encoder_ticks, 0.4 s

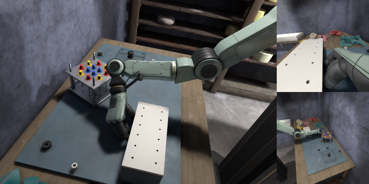R joints -7 38 46 51 -99 -51, 568 242 913, -62 20 -76, 29 96 1, 14, tips 19 33 149, 20 79 150, 8 52 90, -13 48 80. Torso joints 732. Base. Camera 547 664 1493, 5 -75 -66, -98 -17 12
1967,2476,2573,2626,921,1473,14,19,33,149,20,79,150,8,52,90,-13,48,80,732,0,0,2048

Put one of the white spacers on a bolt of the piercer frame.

1967,2470,2578,2627,923,1472,13,19,35,149,20,77,150,8,52,90,-13,49,80,732,0,0,2048
